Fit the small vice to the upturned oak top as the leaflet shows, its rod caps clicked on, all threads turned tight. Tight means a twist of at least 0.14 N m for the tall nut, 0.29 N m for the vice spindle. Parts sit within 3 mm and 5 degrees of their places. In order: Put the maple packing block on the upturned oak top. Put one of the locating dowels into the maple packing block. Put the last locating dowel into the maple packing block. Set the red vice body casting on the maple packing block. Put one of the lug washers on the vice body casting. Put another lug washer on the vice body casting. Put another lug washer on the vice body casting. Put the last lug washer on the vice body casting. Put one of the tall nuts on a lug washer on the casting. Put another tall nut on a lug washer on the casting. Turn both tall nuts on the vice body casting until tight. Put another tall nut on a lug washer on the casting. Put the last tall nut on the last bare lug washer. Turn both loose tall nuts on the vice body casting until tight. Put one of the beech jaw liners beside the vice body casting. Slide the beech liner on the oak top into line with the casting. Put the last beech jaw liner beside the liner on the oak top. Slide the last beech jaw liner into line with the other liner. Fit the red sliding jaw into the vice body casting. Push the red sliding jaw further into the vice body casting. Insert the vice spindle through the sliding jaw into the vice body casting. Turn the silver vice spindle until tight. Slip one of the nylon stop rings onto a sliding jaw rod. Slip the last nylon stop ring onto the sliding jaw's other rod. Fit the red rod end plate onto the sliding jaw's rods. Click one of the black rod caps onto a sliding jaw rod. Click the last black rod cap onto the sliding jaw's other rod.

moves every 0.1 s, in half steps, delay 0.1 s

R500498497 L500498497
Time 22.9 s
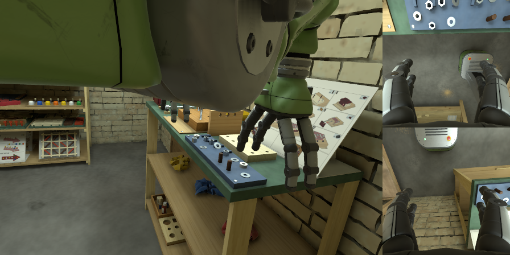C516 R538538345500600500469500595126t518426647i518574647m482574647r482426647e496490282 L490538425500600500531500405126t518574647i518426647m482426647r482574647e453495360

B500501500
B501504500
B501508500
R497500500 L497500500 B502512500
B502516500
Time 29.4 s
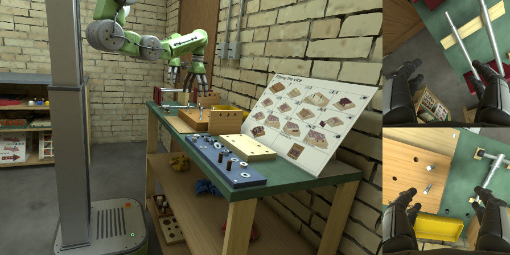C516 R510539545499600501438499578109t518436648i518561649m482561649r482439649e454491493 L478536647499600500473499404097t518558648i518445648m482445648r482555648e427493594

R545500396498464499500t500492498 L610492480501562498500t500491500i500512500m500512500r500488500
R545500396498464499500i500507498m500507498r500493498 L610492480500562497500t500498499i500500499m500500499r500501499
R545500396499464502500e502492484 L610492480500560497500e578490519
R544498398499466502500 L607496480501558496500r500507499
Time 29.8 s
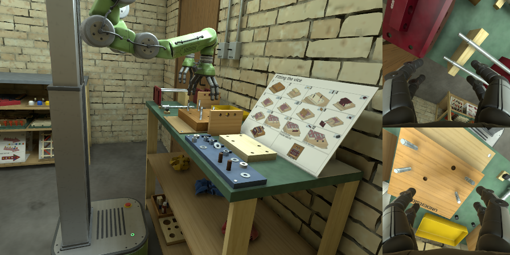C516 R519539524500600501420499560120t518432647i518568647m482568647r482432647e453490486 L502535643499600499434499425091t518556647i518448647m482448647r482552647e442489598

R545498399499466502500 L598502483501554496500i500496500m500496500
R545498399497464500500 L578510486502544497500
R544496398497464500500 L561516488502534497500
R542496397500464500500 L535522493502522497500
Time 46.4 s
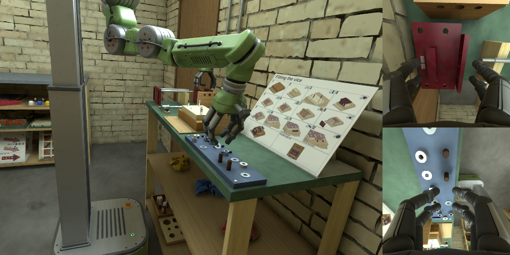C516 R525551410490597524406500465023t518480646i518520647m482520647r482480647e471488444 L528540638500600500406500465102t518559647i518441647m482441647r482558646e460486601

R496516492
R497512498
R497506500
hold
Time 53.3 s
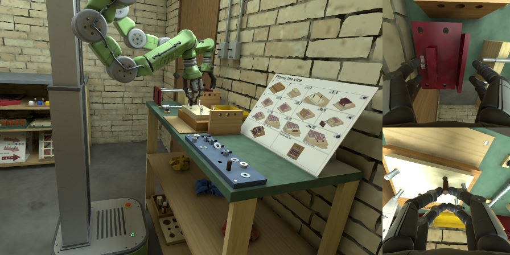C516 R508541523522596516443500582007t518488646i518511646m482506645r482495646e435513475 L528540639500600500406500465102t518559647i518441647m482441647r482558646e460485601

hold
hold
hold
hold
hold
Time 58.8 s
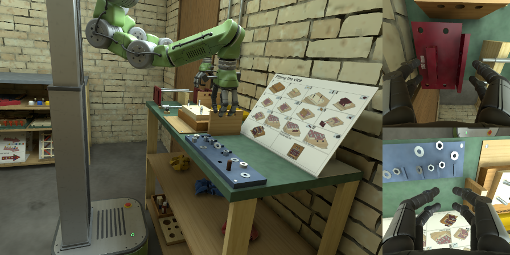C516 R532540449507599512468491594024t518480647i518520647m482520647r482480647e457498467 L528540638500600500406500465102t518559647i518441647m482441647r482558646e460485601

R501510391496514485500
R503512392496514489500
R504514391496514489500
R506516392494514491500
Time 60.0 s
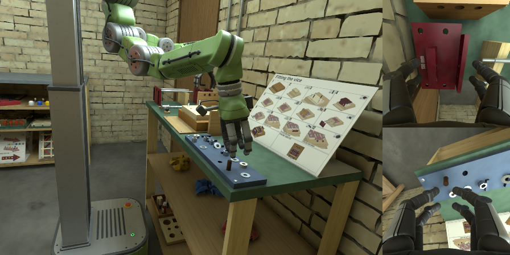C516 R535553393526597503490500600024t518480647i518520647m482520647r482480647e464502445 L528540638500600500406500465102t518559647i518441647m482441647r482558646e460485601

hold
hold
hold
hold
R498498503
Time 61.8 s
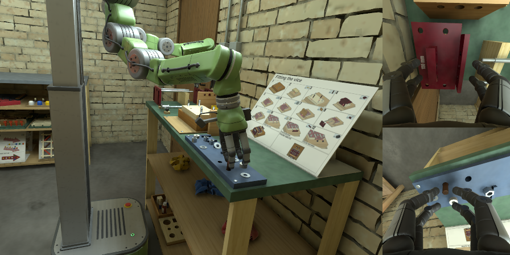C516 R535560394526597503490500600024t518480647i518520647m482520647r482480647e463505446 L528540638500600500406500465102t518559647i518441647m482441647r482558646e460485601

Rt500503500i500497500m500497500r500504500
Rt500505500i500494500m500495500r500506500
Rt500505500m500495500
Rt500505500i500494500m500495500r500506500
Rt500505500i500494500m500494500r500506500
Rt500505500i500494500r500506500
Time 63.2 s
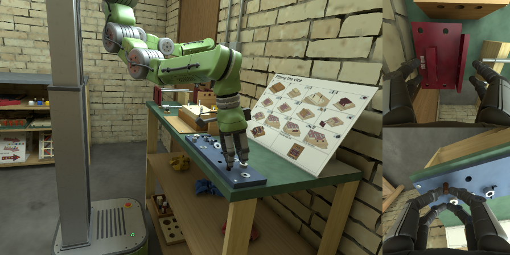C516 R535560394526597502490500600007t518488647i518511647m482506646r482495646e463505446 L528540638500600500406500465102t518559647i518441647m482441647r482558646e460485601

hold
hold
R497482500
R498466503
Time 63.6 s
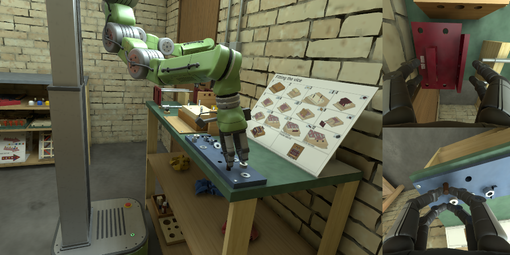C516 R535560394526597502490500600007t518489647i518511647m482506646r482495646e463505446 L528540638500600500406500465102t518559647i518441647m482441647r482558646e460485601

R498454516502500501500
R499452532
R499452559502500504500
R499458584501500506500
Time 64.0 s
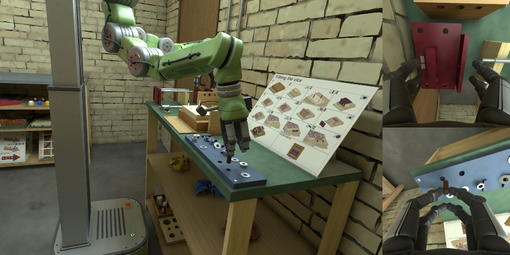C516 R535552397526597503490500600007t518489647i518511647m482506646r482495646e463503447 L528540638500600500406500465102t518559647i518441647m482441647r482558646e460485601

R501464603502500507500
R500470607503500510500
R500472610503500510500
R503472610501500508500
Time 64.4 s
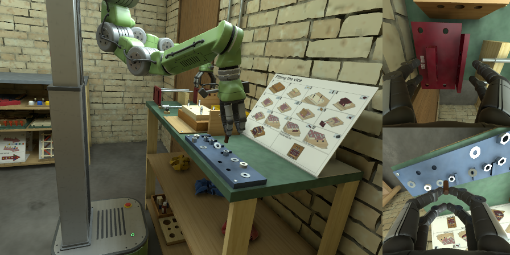C516 R536544419520598503491499600007t518489647i518511647m482506646r482495646e460503458 L528540638500600500406500465102t518559647i518441647m482441647r482558646e460485601

R503474610503498510500
R502474608502498511500
R503472610502500511500
R505472611499500512500
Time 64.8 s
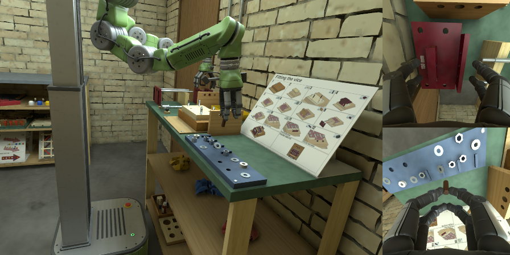C516 R537538442514599503490498600007t518489647i518511647m482506646r482495646e459501466 L528540638500600500406500465102t518559647i518441647m482441647r482558646e460485601

R505474611498500509500
R503474610498498509500
R502476608498498506500
R502478608498500503500
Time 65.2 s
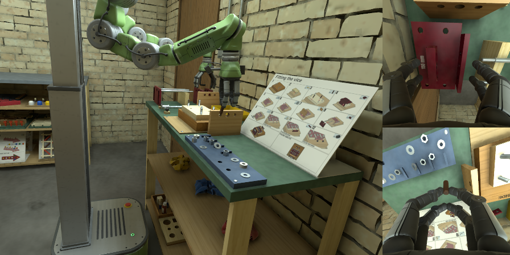C516 R538533466507600501490499600007t518489647i518511647m482506646r482495646e462497472 L528540639500600500406500465102t518559647i518441647m482441647r482558646e460485601

R500486610497500500500
R498492610497500498500
R492500611498498493500
R484506608501500488500
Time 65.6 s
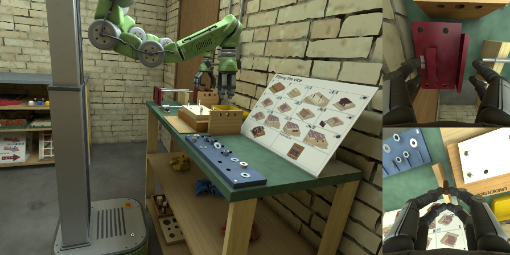C516 R538531486507600498490502600007t518489647i518511647m482506646r482495646e463497478 L528540639500600500406500465102t518559647i518441647m482441647r482558646e460485601

R474516595503500482500
R467526581506500479500
R466536559508500483500
R471540538508500486500
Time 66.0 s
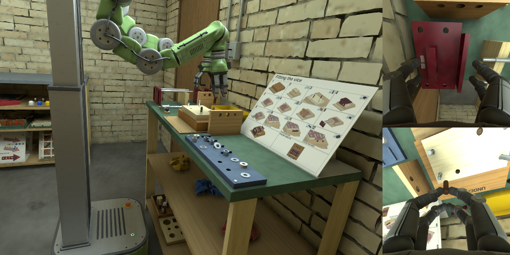C516 R534534507518598499491503600007t518489647i518511647m482506646r482495646e457505483 L528540639500600500406500465102t518559647i518441647m482441647r482558646e460485601

R483536520
R491530508504500495500
R496516502
hold
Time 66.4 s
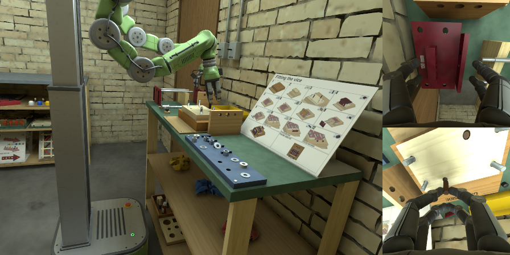C516 R531542513525597502491500600007t518489647i518511647m482506646r482495646e451513482 L528540639500600500406500465102t518559647i518441647m482441647r482558646e460485601

hold
hold
hold
R498500496
hold
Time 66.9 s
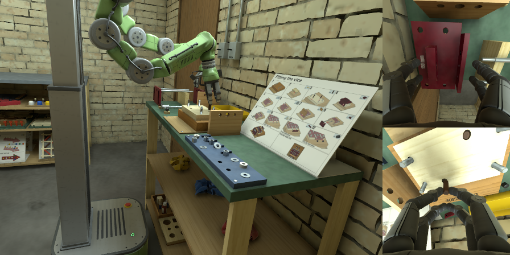C516 R531542513525597502491500600007t518489647i518511647m482506646r482495646e450513482 L528540639500600500406500465102t518559647i518441647m482441647r482558646e460485601

hold
hold
R499502494502498501500
R499506492
hold
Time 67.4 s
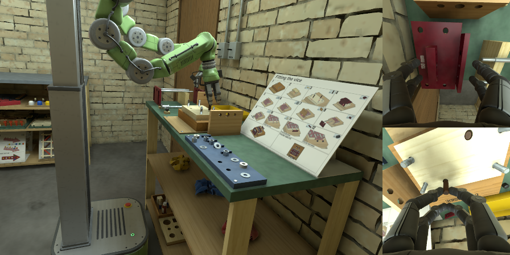C516 R531543512525597503490499600007t518489647i518511647m482506646r482495646e450513482 L528540639500600500406500465102t518559647i518441647m482441647r482558646e460485601

R498502496502500501500
hold
R500498497500500500500
hold
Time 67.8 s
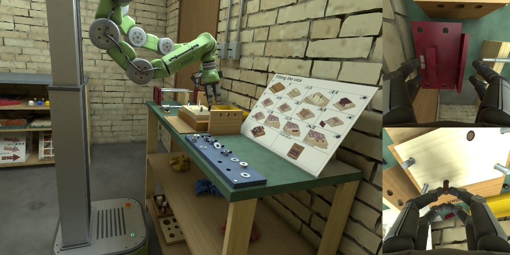C516 R531543512524597504490499599007t518489647i518511647m482506646r482495646e450513481 L528540639500600500406500465102t518559647i518441647m482441647r482558646e460485601

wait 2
R497498500
R499498502
hold
R498500499
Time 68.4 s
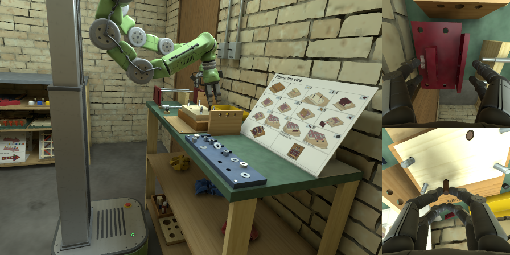C516 R531543512524597504490499599007t518489647i518511647m482506646r482495646e450513482 L528540639500600500406500465102t518559647i518441647m482441647r482558646e460485601

R498504499
R498510499
R498516499
R498518499
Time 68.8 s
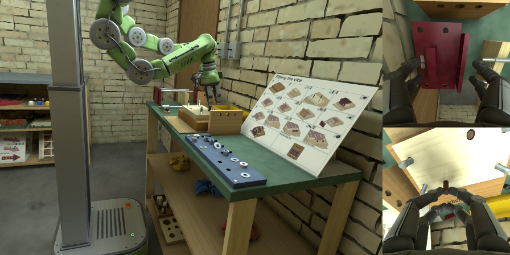C516 R531545512524597503490499599007t518489647i518511647m482506646r482495646e450514482 L528540639500600500406500465102t518559647i518441647m482441647r482558646e460485601

R497518498
R498516499
R498512499
hold
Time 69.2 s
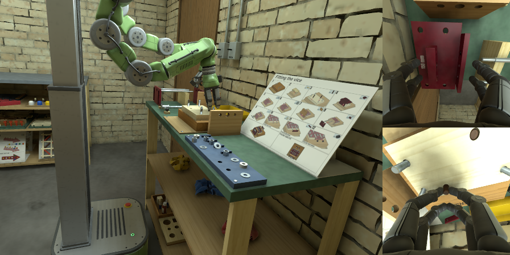C516 R531549512524597503490499599007t518489647i518511647m482506646r482495646e449515481 L528540639500600500406500465102t518559647i518441647m482441647r482558646e460485601

hold
hold
R498498499500502500500t500505498i500492498m500494498r500506498
Rt499500500i500499500m500499500r500501500
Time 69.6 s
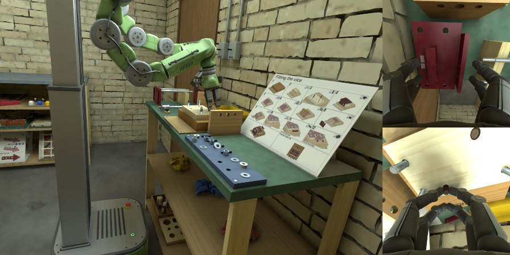C516 R531549512524597504490499599007t518489647i518511647m482506646r482495646e449516481 L528540639500600500406500465102t518559647i518441647m482441647r482558646e460485601

Rt500499500i500501500m500501500r500499500
Rt500498500i500501500m500501500r500498500
Rt500498499i500502499m500502499r500498499
R497496498t500497499i500503499m500503499r500497499
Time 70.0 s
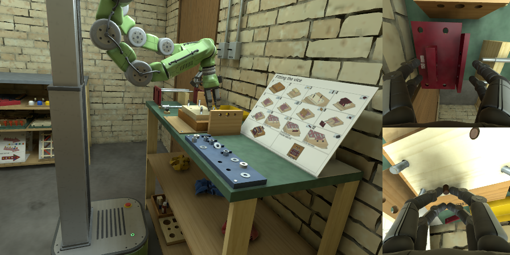C516 R531549512524597503491499600011t518486647i518514648m482508646r482493646e449515481 L528540639500600500406500465102t518559647i518441647m482441647r482558646e460485601

R497488498t500492500i500508499m500510500r500489500
R498478499t500494500i500506500m500510501r500488501
R498482499m500509501
hold
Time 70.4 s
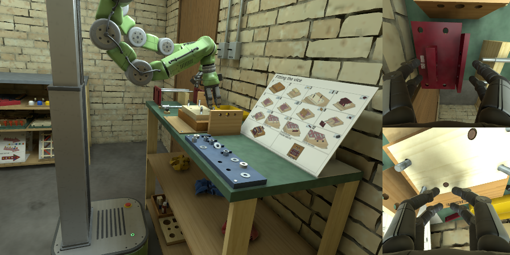C516 R531546512524597503491499600024t518480646i518520647m482518646r482482646e450515481 L528540639500600500406500465102t518559647i518441647m482441647r482558646e460485601

hold
hold
hold
R493486490495486506500
R488474479489470514500
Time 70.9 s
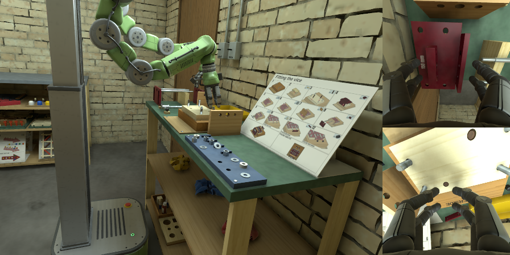C516 R530546512524597503490499599024t518480646i518520647m482520646r482481647e450514481 L528540639500600500406500465102t518559647i518441647m482441647r482558646e460485601

R493472462487454520500
R501478446486442525500
R507484428489434524500
R509490417493430522500
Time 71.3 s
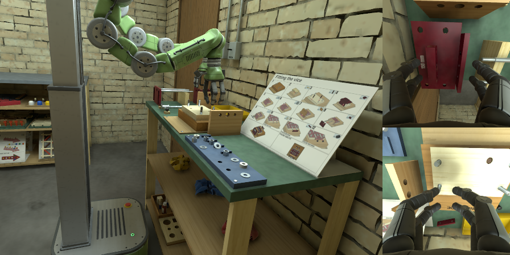C516 R529541503508600500455503589024t518480646i518520647m482520646r482480647e454507481 L528540639500600500406500465102t518559647i518441647m482441647r482558646e460485601

R506492408498430519500
R498490402502428514500
R489492397504426511500
R484498394505426506500
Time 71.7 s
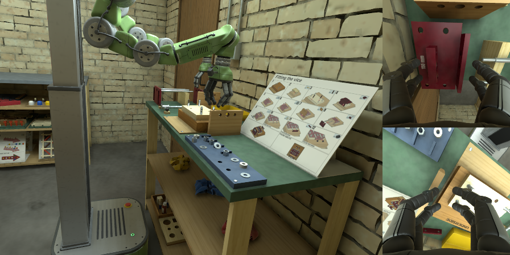C516 R530539483495600501417495555024t518480646i518520647m482520646r482480647e458496477 L528540639500600500406500465102t518559647i518441647m482441647r482558646e460485601

R480510393506426502500e489494474
R479524394505428496500e482516477 Le503498502
R482536404503434492500
R486542412500442490500
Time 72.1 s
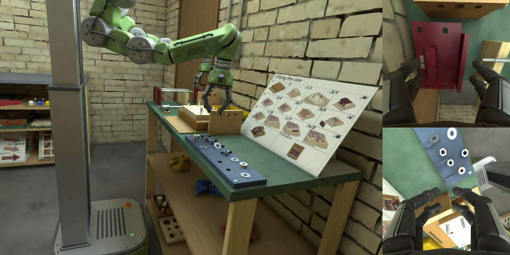C516 R526542461494600503400494506024t518480646i518520647m482520646r482480647e455494471 L528540638500600500406500465102t518559647i518441647m482441647r482558646e460486601

R489540427497452490500
R493534442496462492500
R495526459496474495500
R496516472497482498500
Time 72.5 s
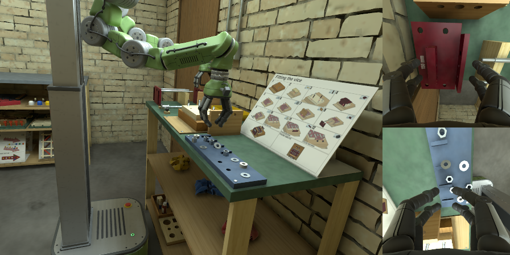C516 R524550447499600501404499473024t518480646i518520647m482520646r482480647e452498469 L528540638500600500406500465102t518559647i518441647m482441647r482558646e460485601

R496508485
hold
R498498499498500499500
hold
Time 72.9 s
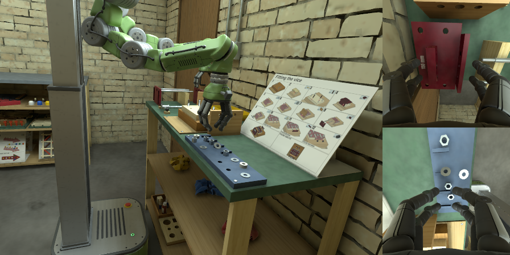C516 R524552444499600500405499468024t518480646i518520647m482520646r482480647e452499468 L528540638500600500406500465102t518559647i518441647m482441647r482558646e460485601

hold
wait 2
R499500502
hold
hold
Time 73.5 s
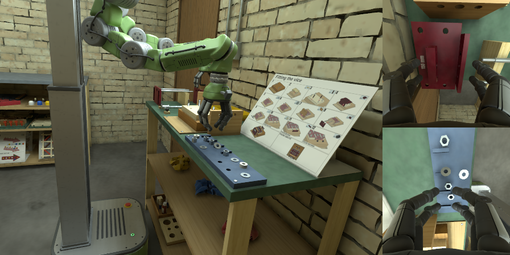C516 R524552444500600500405499468024t518480646i518520647m482520646r482480647e452499468 L528540638500600500406500465102t518559647i518441647m482441647r482558646e460485601

hold
L497510500
L498522503
L498530503
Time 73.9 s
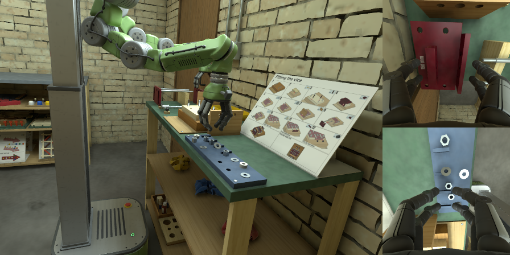C516 R524552444500600500405500468024t518480646i518520647m482520646r482480647e452499468 L528543639500600500406500465102t518559647i518441647m482441647r482558646e460486601

L498532503500502500500
L497528500
L498518499500500500500
hold
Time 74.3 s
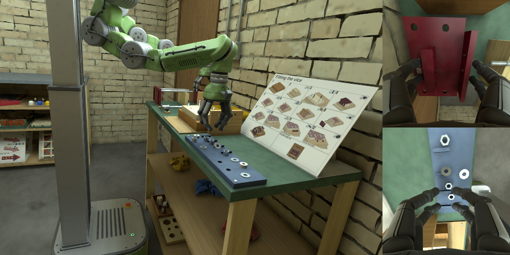C516 R524552444500600500405500468024t518480646i518520647m482520646r482480647e452499468 L528548639500600500406500465102t518559647i518441647m482441647r482558646e460487601

hold
hold
Lt500495500i500504500m500504500r500494500
hold
Li500504500m500504500
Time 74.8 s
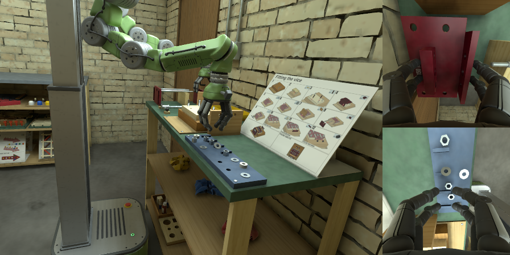C516 R524552444500600500405500468024t518480646i518520647m482520646r482480647e452499468 L528549639500600500406500465099t518557647i518443647m482443647r482556646e460488601

Lt500498500i500505500m500505500r500494500
Lr500494500
Lt500498500i500505500m500505500r500494500
Lt500497500i500505500m500505500r500500501
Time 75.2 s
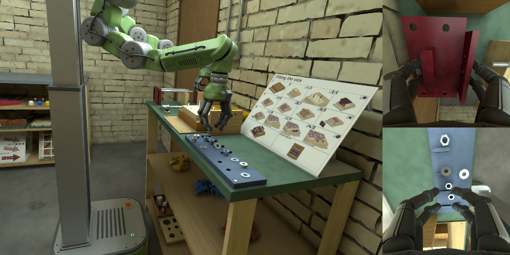C516 R524552444500600500405500468024t518480646i518520647m482520646r482480647e452499468 L528549639500600500406500465090t518554647i518448647m482448647r482550646e460488601

Lt500496500i500505500m500505500
Li500505500m500505500
Lt500496500i500499500m500499500r500501500
L496500499t500495500i500508500m500508500r500491500
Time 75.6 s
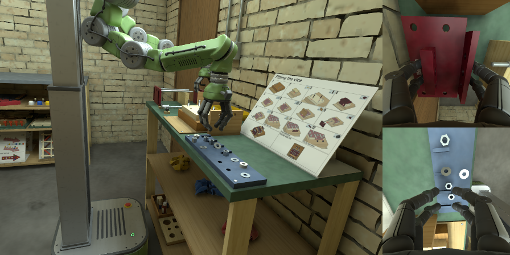C516 R524552444500600500405499468024t518480646i518520647m482520646r482480647e452499468 L528549639500600500406500465085t518551647i518451647m482451647r482552647e461488601

Lt500484499i500524498m500524498r500474498
Lt500474497i500540493m500540493r500461494
Lt500472496i500543491m500543491r500459492
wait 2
Lm500541491
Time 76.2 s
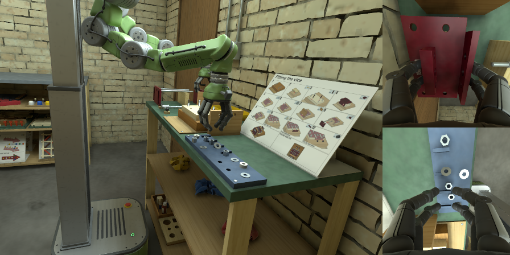C516 R524552444500600500405500468024t518480646i518520647m482520646r482480647e452499468 L528549639500600500406500465080t518549646i518453647m482453647r482549647e460488601

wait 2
L496482499
L497464498
L495436494
L494406485
L489384474501500498500
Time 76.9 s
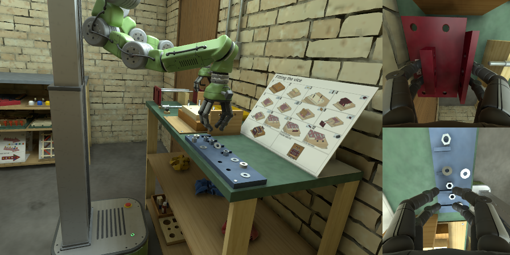C516 R525552445499600500405499468024t518480646i518520647m482520646r482480647e452499468 L527547639498600499406498465080t518549647i518453647m482453647r482549647e459488601

L485364464500500500500
L483370452499500502500
L488388446
L489422432
